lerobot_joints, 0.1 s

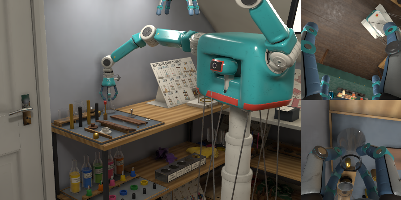R joints 71 86 -122 55 -42 54 74, 355 -725 954, 1 1 -100, 34 94 1, 31, tips 0 -21 123, 21 0 122, 0 23 123, -22 0 122. L joints 137 37 -127 30 -34 116 -75, 502 241 1466, 0 0 -100, 0 -100 0, 126, tips 0 73 123, 73 0 123, 0 -73 123, -73 0 123. Torso joints 560. Base. Camera 1214 1361 1493, -46 -85 -24, -88 48 0
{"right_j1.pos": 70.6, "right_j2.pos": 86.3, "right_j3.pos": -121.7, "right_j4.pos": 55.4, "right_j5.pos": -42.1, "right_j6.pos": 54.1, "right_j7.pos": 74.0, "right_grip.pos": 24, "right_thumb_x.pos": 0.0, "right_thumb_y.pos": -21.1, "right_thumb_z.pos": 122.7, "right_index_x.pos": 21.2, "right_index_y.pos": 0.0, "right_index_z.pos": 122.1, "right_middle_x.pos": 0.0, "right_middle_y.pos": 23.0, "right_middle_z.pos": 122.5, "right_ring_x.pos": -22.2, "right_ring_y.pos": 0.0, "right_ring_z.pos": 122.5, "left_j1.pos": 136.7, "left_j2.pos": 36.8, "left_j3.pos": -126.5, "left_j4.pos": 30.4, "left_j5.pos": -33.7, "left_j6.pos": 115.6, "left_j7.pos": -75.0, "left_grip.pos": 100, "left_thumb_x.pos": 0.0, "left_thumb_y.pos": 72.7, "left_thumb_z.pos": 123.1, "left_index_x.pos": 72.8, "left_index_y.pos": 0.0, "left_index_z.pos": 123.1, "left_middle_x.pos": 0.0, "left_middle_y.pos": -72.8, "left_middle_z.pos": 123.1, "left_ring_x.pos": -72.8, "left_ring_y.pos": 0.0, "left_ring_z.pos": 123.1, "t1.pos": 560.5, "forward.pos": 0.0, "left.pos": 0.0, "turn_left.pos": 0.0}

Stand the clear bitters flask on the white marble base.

{"right_j1.pos": 76.3, "right_j2.pos": 89.7, "right_j3.pos": -123.3, "right_j4.pos": 60.8, "right_j5.pos": -47.2, "right_j6.pos": 55.2, "right_j7.pos": 77.9, "right_grip.pos": 13, "right_thumb_x.pos": 0.0, "right_thumb_y.pos": -9.9, "right_thumb_z.pos": 117.6, "right_index_x.pos": 7.2, "right_index_y.pos": 0.0, "right_index_z.pos": 116.1, "right_middle_x.pos": 0.0, "right_middle_y.pos": 6.7, "right_middle_z.pos": 115.1, "right_ring_x.pos": -6.5, "right_ring_y.pos": 0.0, "right_ring_z.pos": 115.1, "left_j1.pos": 136.8, "left_j2.pos": 36.9, "left_j3.pos": -126.6, "left_j4.pos": 30.7, "left_j5.pos": -33.7, "left_j6.pos": 115.4, "left_j7.pos": -74.9, "left_grip.pos": 100, "left_thumb_x.pos": 0.0, "left_thumb_y.pos": 72.7, "left_thumb_z.pos": 123.1, "left_index_x.pos": 72.8, "left_index_y.pos": 0.0, "left_index_z.pos": 123.1, "left_middle_x.pos": 0.0, "left_middle_y.pos": -72.8, "left_middle_z.pos": 123.1, "left_ring_x.pos": -72.8, "left_ring_y.pos": 0.0, "left_ring_z.pos": 123.1, "t1.pos": 560.5, "forward.pos": 0.0, "left.pos": 0.0, "turn_left.pos": 0.0}
